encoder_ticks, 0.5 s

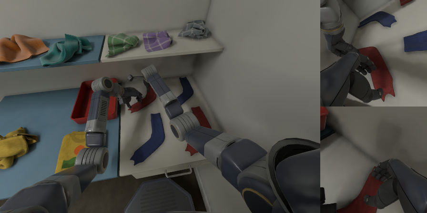R joints -16 57 -3 39 -11 -58 22, 723 -38 797, 5 0 -100, 100 0 5, 50, tips 15 14 124, 21 79 125, 4 79 126, -12 80 122, -28 82 109. L joints -1 41 -7 68 34 -83 -48, 592 54 798, 1 -1 -100, -51 86 -2, 50, tips 15 -14 124, 21 -79 125, 4 -79 125, -12 -80 122, -28 -82 109. Torso joints 511. Base. Head -10 52. Camera 113 -17 1365, 60 -10 -79, -17 -98 0
1864,2699,2009,2488,1921,1388,2294,50,15,14,124,21,79,125,4,79,126,-12,80,122,-28,82,109,2031,2517,1964,2817,2431,1108,1504,50,15,-14,124,21,-79,125,4,-79,125,-12,-80,122,-28,-82,109,511,0,0,2048,1935,2639

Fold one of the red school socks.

1864,2697,2009,2491,1921,1389,2294,50,15,14,124,21,79,126,4,79,125,-12,81,122,-28,82,109,2032,2513,1964,2823,2430,1106,1506,50,15,-14,124,21,-79,125,4,-79,125,-12,-80,122,-28,-82,109,511,0,0,2048,1935,2639
